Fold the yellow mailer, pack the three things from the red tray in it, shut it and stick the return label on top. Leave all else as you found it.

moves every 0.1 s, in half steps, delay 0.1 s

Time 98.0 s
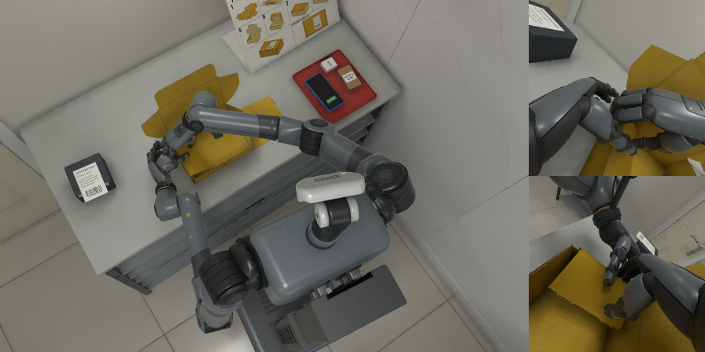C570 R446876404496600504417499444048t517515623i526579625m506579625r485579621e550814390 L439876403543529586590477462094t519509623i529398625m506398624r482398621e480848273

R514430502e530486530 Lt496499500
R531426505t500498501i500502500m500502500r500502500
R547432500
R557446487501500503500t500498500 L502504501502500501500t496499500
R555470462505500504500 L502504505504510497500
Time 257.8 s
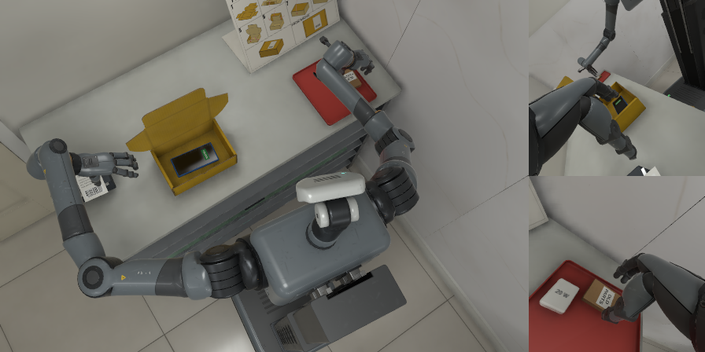C570 R592880484499600500588501547066t517506624i527588625m506588625r484589621e608826389 L406844369521598505406522473096t517513622i529398625m506393625r482393621e418794290

R498538499
R494518495
R485504491
R481500489
R481500489
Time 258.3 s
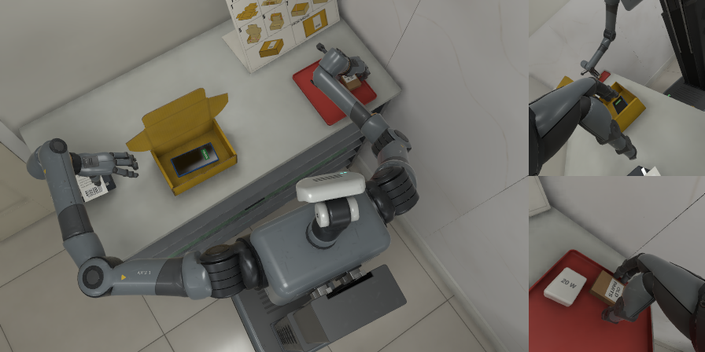C570 R590886483499600500589500546066t517506624i527588625m506588625r484589621e606827389 L406844369521598505406522473096t517513622i529398625m506393625r482393621e418794290

R487500494
hold
hold
hold
R505502503i500499500r500499500
R511506505t500504500i500497500m500498499
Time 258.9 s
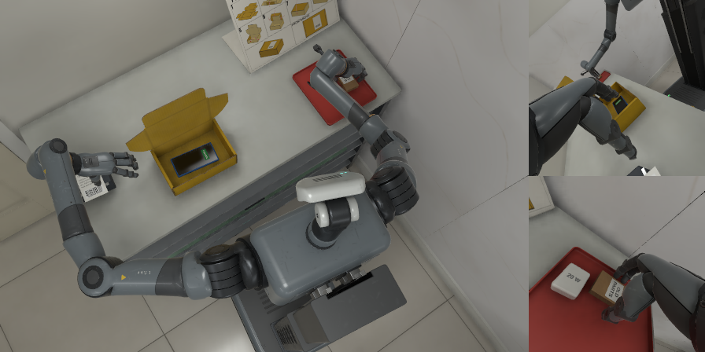C570 R588886482499600500589500546066t517506624i527588625m506588625r484589621e606828388 L406844369521598505406522473096t517513622i529398625m506393625r482393621e418794290

R509512504t500499500i500499500m500499500
R504514502i500501500m500500499
Rm500501500
R500502500
Rt500500499i500497500m500497500r500498500
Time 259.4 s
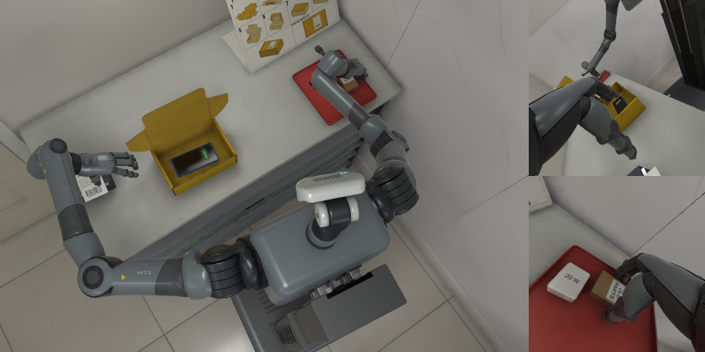C570 R589889483499600500589500546066t517505624i527587625m506588624r484588621e605828389 L406844369521598505406522473096t517513622i529398625m506393625r482393621e418794290

Rt500503499i500495500m500495500r500496500
Rm500495500r500496500
Rt500505500i500495500m500495500r500495500
Rt500506500i500495500m500495500r500495500
Ri500495500m500495500r500495500
Rt500505500i500495500m500495500r500495500
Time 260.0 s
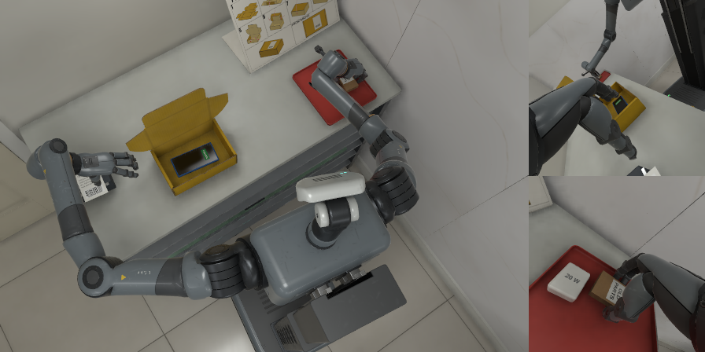C570 R589889483499600500589500546054t517510623i527581625m506581625r484582621e605828389 L406844369521598505406522473096t517513622i529398625m506393625r482393621e418794290

Rt500499500i500495500m500495500r500495500
Rt500503500i500499500m500500499r501494500
Rt500508500i500498500
Rt500513499i500497499m500500499r500499499
Ri500496499m500498500r500498499
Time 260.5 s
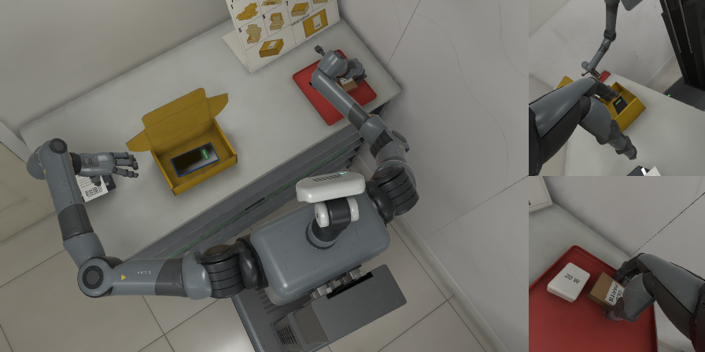C570 R589889483499600500589500546050t517511623i526577625m506578624r485576622e605828389 L406844369521598505406522473096t517513622i529398625m506393625r482393621e418794290

Rt500512499i500494499m500496500
Rr500498500
hold
Rm500497500
hold
R500496500
R498472499
R495446496500496500500
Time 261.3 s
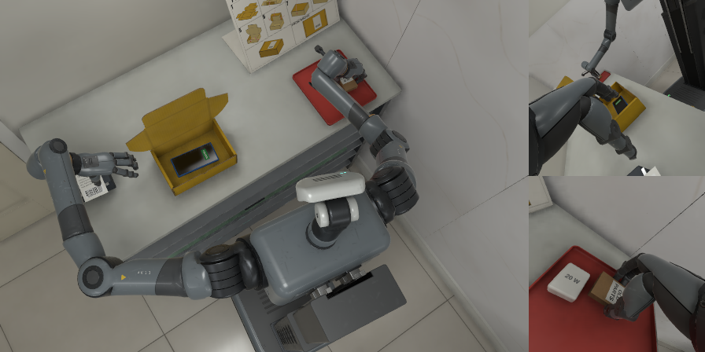C570 R589888483499600500589500546047t517514624i526577625m506578624r485577621e605828389 L406844369521598505406522473096t517513622i529398625m506393625r482393621e418794290

R485424489500490500500
R473414478498484499500
R457416469498476499500e529494494
R443426462500470500500e526496492
R433448455500466500500e518502489
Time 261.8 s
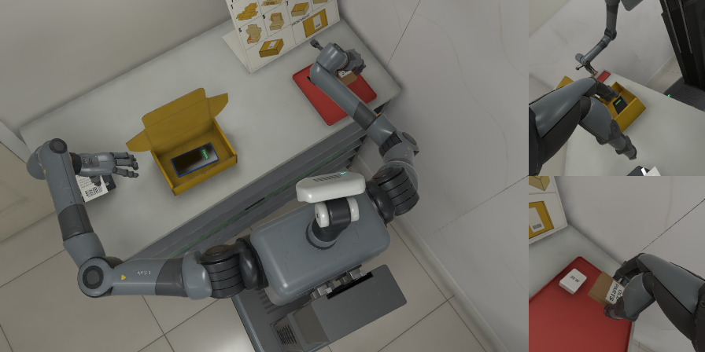C570 R582868478500600500581500559047t517514624i526577625m506578624r485577621e611827387 L406844369521598505406522473096t517513622i529398625m506393625r482393621e418794290

R425468452498464499500e510506487
R423486448498464499500e504510486
R419494447500464500500e501510487
R419500447499464502500
R421502448497464501500
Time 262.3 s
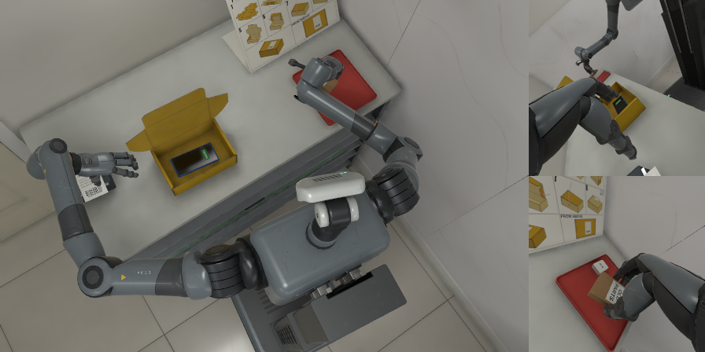C570 R562861464500600501558500582047t517514624i526577625m506578624r485577621e614829384 L406844369521598505406522473096t517513622i529398625m506393625r482393621e418794290

R421502448498464499500
R421500448500462500500
R421500448499462502500e494504499
R421500448499464502500e489502504
R422500450500464500500e485502504
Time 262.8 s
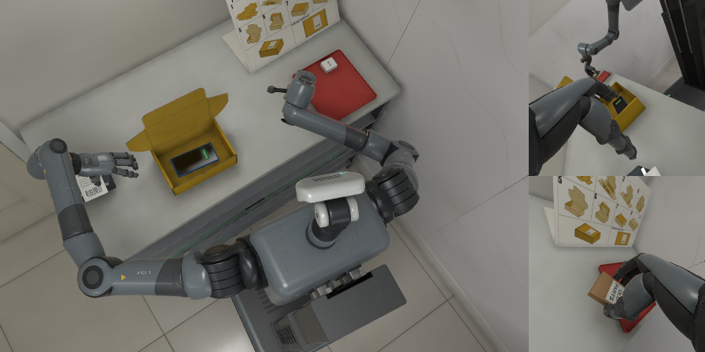C570 R540861450500600500526500596047t517514624i526577625m506578624r485577621e613831382 L406844369521598505406522473096t517513622i529398625m506393625r482393621e418794290

R423500448500464500500e480504504 L500500500
R421500448499464502500e478504505
R421498448499464502500e474504508
R421500448499464502500e472502509
R417500446500464500500
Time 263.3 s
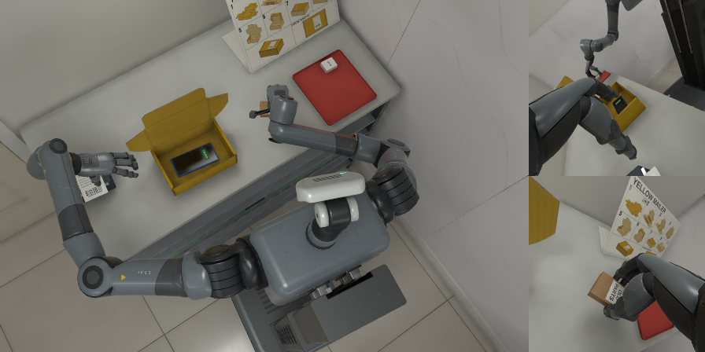C570 R519861436500600500493500600047t517514624i526577625m506578624r485577621e607832384 L406844369521598505406522473096t517513622i529398625m506393625r482393621e418794290

R414500447500466500500
R412502448499470502500
R410504447497474501500
R407504448500480500500e434500509
R407504450500484500500e429496506
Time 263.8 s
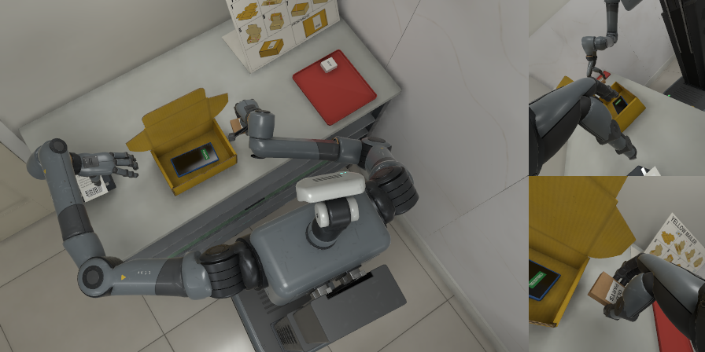C570 R495862421500600500466500594047t517514624i526577625m506578624r485577621e595833385 L406844369521598505406521473096t517513622i529398625m506393625r482393621e418794290

R407506452499488502500e425496500
R406506451499488502500e423496495
R406506451499488502500e422492492
R407504452500490500500e421488490
R407504452500490500500e419484484
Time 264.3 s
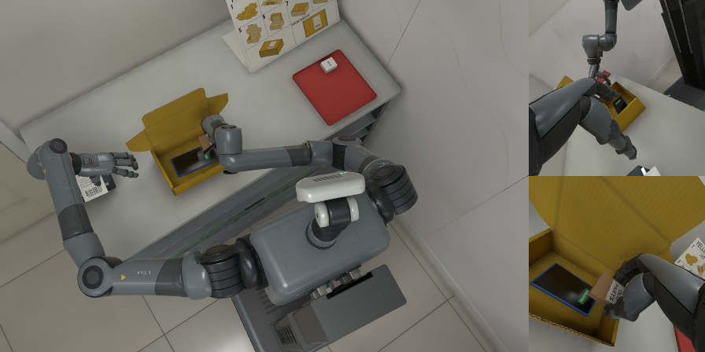C570 R470863408500600500455500589047t517514624i526577625m506578624r485577621e574832385 L406844369521598505406521473096t517513622i529398625m506393625r482393621e418794290

R406506451499488502500e421482481
R413506455501490503500e428480480
R446502473501494503500
R482498492
hold
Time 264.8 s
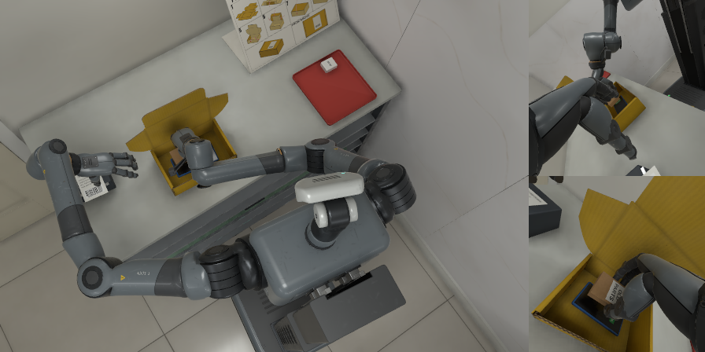C570 R450865398500600500448500585047t517514624i526577625m506578624r485577621e555827381 L405845369521598505406522473096t517513622i529398625m506393625r482393621e418794290

hold
R502500501
hold
hold
L499500497
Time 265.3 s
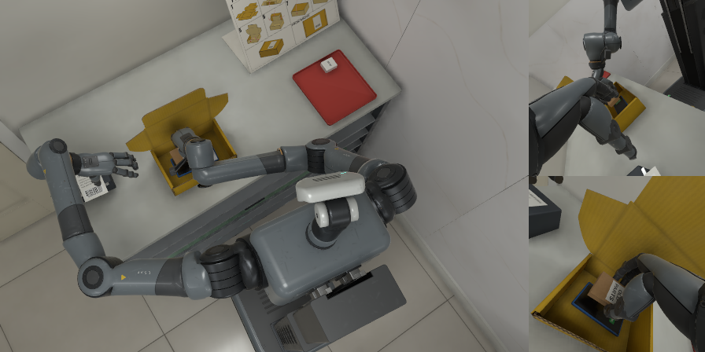C570 R450865398499600500448500585047t517514624i526577625m506578624r485577621e555827381 L406844369521598505406522473096t517513622i529398625m506393625r482393621e418794290

L501500498
hold
Rt501511499m500496499
hold
R501520498
R501554498
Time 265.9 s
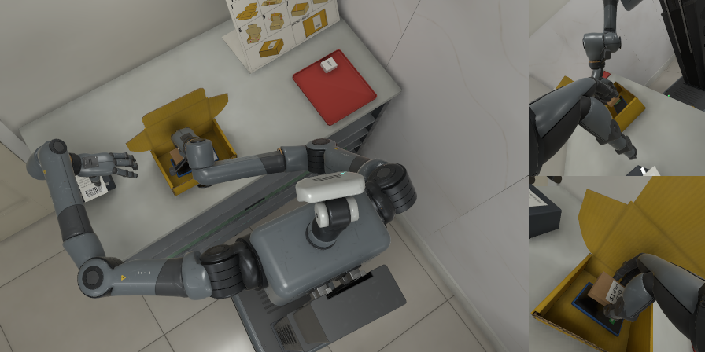C570 R450865398499600500448500585047t517514624i526577625m506577624r485577621e555827381 L406845369521598505406522473096t517513622i529398625m506393625r482393621e418794290

R501578498
R501584498
R501570498
R501550498500500500500
R500526500
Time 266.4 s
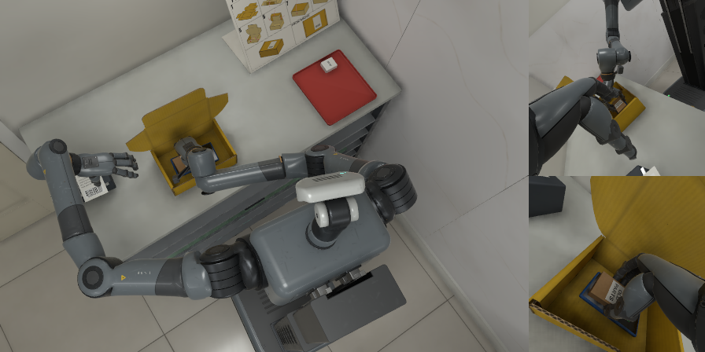C570 R450883398500600500448500585047t517514624i526577625m506577624r485577621e555830377 L406845369521598505406522473096t517513622i529398625m506393625r482393621e418794290

R502510501
Rt500506500i500497500m500498500r500499500
Rt501500500i500501500m500500501r500501500
Rt500499500m500501500
Rt500499500i500502500m500502500r500502500
